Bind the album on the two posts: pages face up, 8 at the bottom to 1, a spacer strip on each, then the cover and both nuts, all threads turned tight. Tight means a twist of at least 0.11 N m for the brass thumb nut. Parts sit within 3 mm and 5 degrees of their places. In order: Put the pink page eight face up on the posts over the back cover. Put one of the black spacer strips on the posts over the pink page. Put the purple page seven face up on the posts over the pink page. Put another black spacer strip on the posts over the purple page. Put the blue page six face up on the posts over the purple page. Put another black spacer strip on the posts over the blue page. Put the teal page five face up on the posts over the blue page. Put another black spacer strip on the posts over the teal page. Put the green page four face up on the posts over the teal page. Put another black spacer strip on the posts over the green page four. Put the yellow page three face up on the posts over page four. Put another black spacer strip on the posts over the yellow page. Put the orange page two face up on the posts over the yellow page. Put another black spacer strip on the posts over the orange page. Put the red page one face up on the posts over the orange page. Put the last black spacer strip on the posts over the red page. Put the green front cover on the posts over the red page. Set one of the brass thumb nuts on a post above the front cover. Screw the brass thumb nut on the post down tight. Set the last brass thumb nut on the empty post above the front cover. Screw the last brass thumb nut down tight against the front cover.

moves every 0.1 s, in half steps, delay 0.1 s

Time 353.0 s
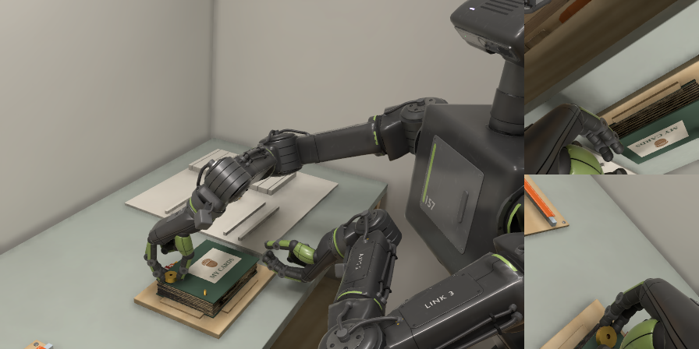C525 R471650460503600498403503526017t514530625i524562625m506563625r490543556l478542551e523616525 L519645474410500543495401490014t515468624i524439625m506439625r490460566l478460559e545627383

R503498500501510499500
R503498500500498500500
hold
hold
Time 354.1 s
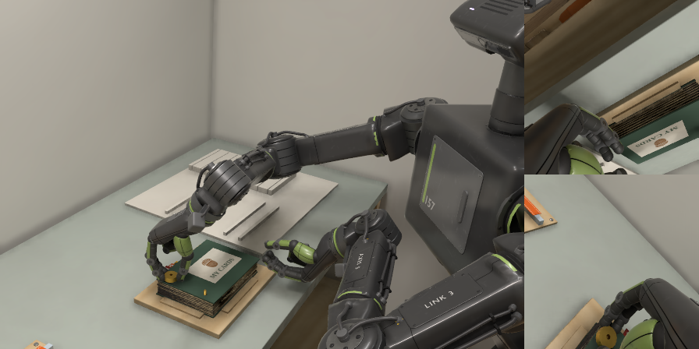C525 R471650460503600498403503524020t513528625i524562625m506564625r490543556l478542551e523616526 L519645474410500543495401489014t515468624i524439625m506439625r490460566l478460559e545626383

R503498497499460501500t501495500i499506500m500505500r500498504l501498504
R501498499497442500500t501498500m500502500r500499504l500499503
R503496500497424500500i500502500r500498507l501498506
R503496500496412502500l500499503
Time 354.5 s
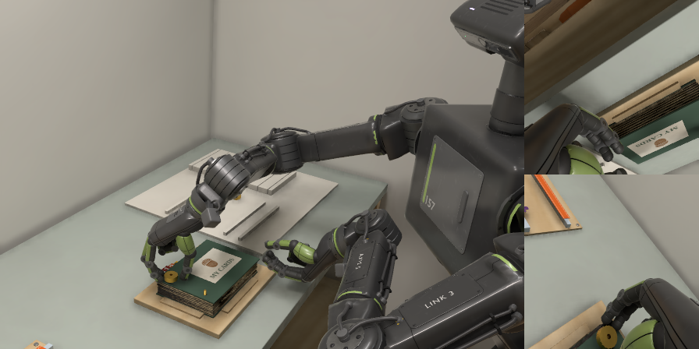C525 R471650460504600498401504489030t514524625i523569625m506568625r490541559l478540554e526615535 L519645474410500543495401490014t515468624i524439625m506439625r490460566l478460559e545626383

R501496499494416503500t501501500r500500503l500500503e514484543
R501496499494432503500r500500502l500500502
R501494499497460503500r500500502
hold
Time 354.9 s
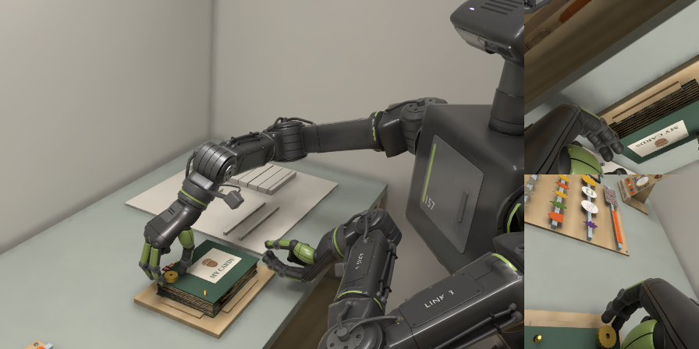C525 R471650461503600498421501438028t515525625i524568625m506568625r490541564l478540558e528612541 L519645474410500543495401490014t515468624i524439625m506439625r490460566l478460559e545626383

Rr500500502l501500501
R501498499
Rt500506499i500496500m500496500
Rt500506499l500500501
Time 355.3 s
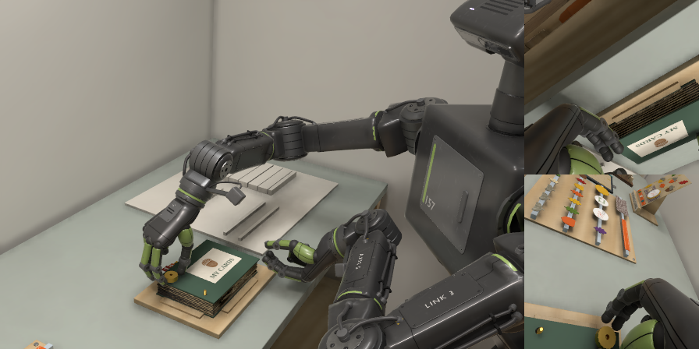C525 R471650461503600498423501437027t515526624i524568625m506567625r490541566l479539559e528612541 L519645474410500543495401490014t515468624i524439625m506439625r490460566l478460559e545626383

R503498497500502500500t500505500i500496500m500496500
R503498497500506500500t500499500i500496500m500496500
R503498497500510500500i500496500m500496500
R501498499501518499500i500495500m500501500
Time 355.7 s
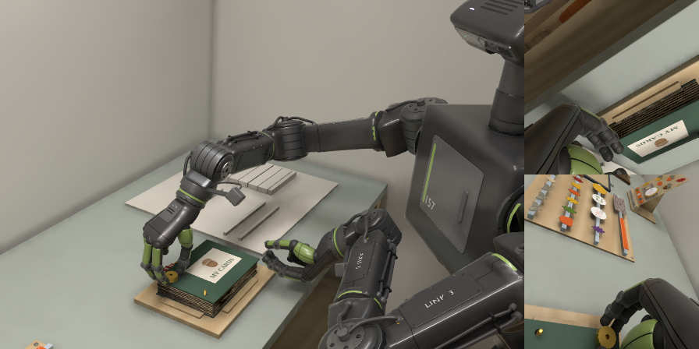C525 R471650460503600498420501440021t515527624i524563625m506563625r490541566l479539560e528613541 L519645474410500543495401490014t515468624i524439625m506439625r490460566l478460559e545626383

R503498500501524499500t501507498i499499499m500498499r500500499
R503498500503526500500t502517496i498494498m500494497r500500497l500500498
R504498498501526501500t502520495i498492497m500491497l501500497
R501498499501524501500t502517495r500500497
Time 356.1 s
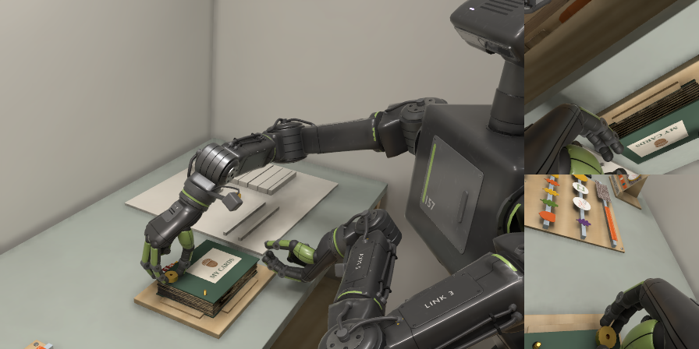C525 R471650460503600498410502456017t514530624i524562625m506563625r490541564l479539558e528614539 L519645474410500543495401490014t515468624i524439625m506439625r490460566l478460559e545626383

R501498499501522499500i499491497r500500497l501501497
R501498499501520499500r500500497
R501498499501520499500t504518494i498491497m499490496r500500497l500500498
R501498499501520501500t505521493i498490497m499488495r500500497l500500498
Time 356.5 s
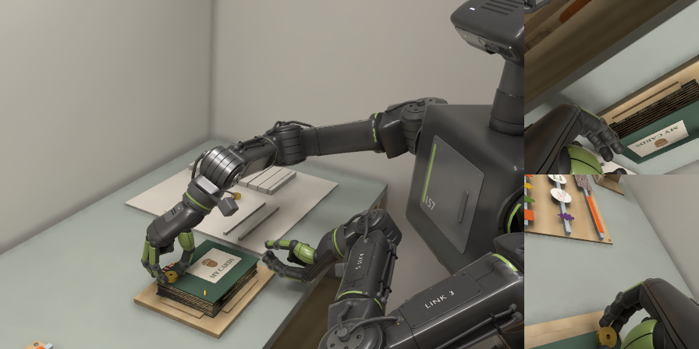C525 R471650460504600498405503470017t512530624i524561625m507563625r490540561l479540555e527614537 L519645474410500543495401490014t515468624i524439625m506439625r490460566l478460559e545626383

R503498500501518501500t507524492i498489496m499487494l500500498
R501498501501514499500r500501497l500501498
R501498501501510499500l500501498
R503498500500508500500t508524491
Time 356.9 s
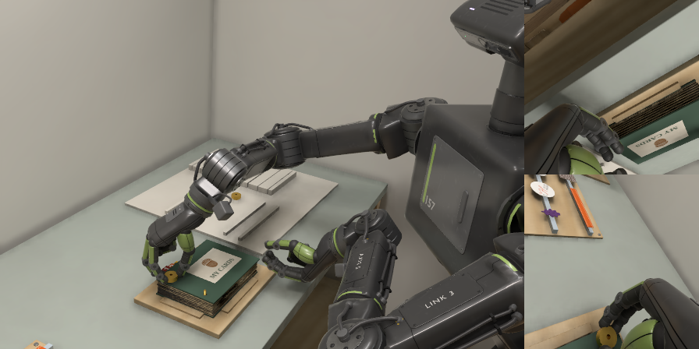C525 R471650460503600498402503481016t512531624i525560625m507563625r491541557l479541552e526615535 L519645474410500543495401490014t515468624i524439625m506439625r490460566l478460559e545626383

R503498500500508500500r499501499l500501499
R503498500500506500500
R501498499501506501500t509523491i497490496r499501499
R501498499503508500500
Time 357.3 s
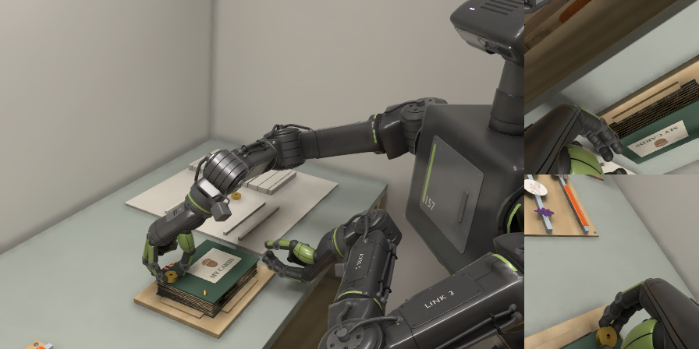C525 R471650460503600498401502485016t512531624i525560625m507563625r490542556l478542551e526615534 L519645474410500543495401490014t515468624i524439625m506439625r490460566l478460559e545626383

R500496500501508499500
R501498501500508500500
R503498500500508500500
R503496500500508500500t510524491r500501499
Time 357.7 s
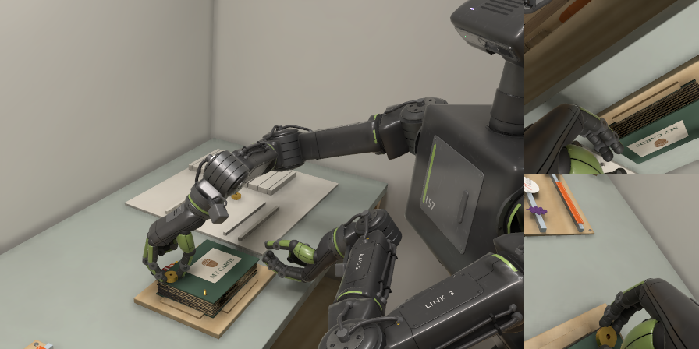C525 R471650460503600498400503491016t512531623i524561625m507563625r490542556l478542551e525615533 L519645474410500543495401489014t515468624i524439625m506439625r490460566l478460559e545626383

R501496499500508500500
R501498499500506500500
R503498500500506500500
R503496500500508500500e496494496
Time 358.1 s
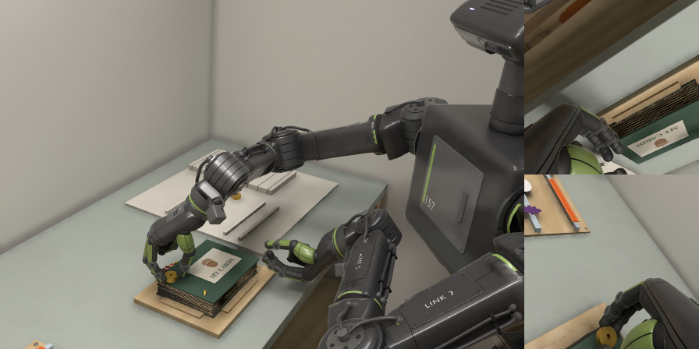C525 R471650460503600497400503495016t513531624i524561625m507563625r490543556l478542551e525616532 L519645474410500543495401490014t515468624i524439625m506439625r490460566l478460559e545626383

R501498499500498500500
hold
hold
hold
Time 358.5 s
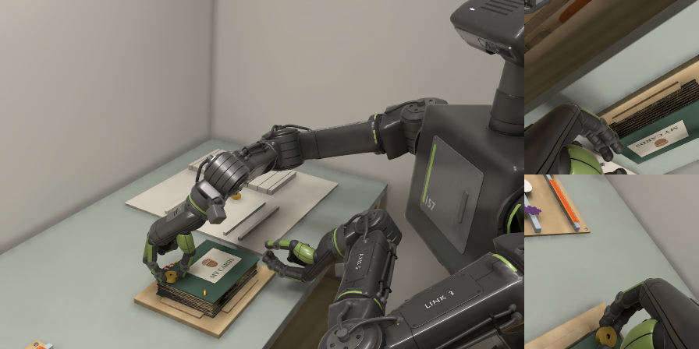C525 R471650460503600497400503494016t514531624i524561625m507562625r490543556l478542551e525615533 L519645474410500543495401490014t515468624i524439625m506439625r490460566l478460559e545627383

hold
R501496499t505512497i498494499m499493498
R501494499t501500500i500500501m500499500
Rt500498500i500502500m500502500
R503490500t500496499i500504499m500504499
R504472504500498500500t501493500i500509500m500509500r500499502l500499501
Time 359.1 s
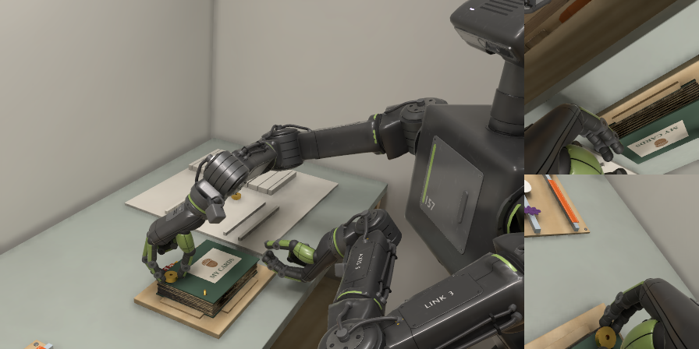C525 R471649461503600497400503494023t513527623i524564625m506566625r490543556l478542551e525614533 L519645474410500543495401490014t515468624i524439625m506439625r490460566l478460559e545627383

R508456515500494500500t501493500i500510500r500497503l500500503
R513466550501486501500i500506501r500498506l500499504
R521482588501476501500i499502500r500499504
R526494609499472501500t501500501l501497504
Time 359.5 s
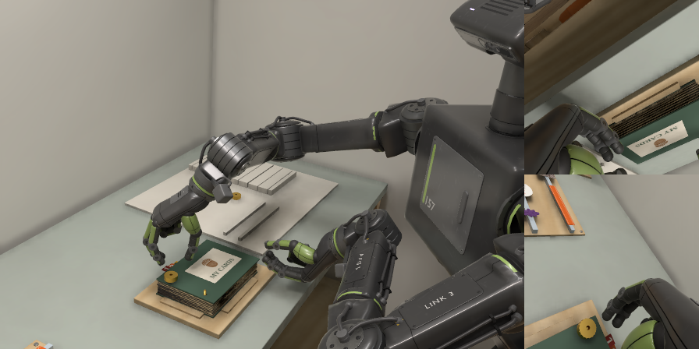C525 R473643471503600499401502484036t514521624i524572626m507572625r490540561l478541555e529611544 L519645473410500543495401489014t515468624i524439625m506439625r490460566l478460559e545627383

R528496616499468501500r500500502l501498503
R528498614501468501500r500500502l501499503
R528496611501468501500r500500502
R528498611499468501500r500500502l500500502
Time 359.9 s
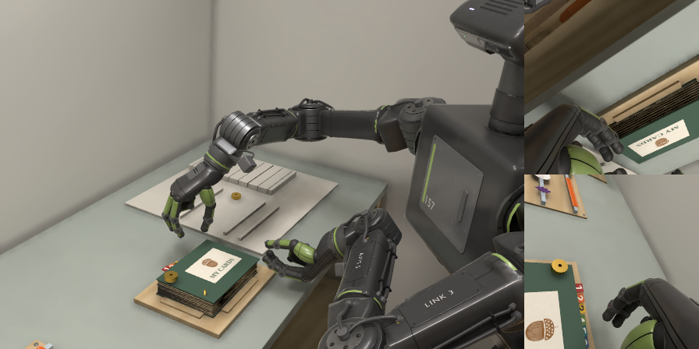C525 R479643497502600499408501461036t515521625i523572625m507572625r490540563l479539558e547606566 L520645474410500543495401490014t515468624i524439625m506439625r490460566l478460559e545627383

R527498615499468501500r500500502
R527498615501468501500r500500502
R525496614501468501500
R526496612499468501500
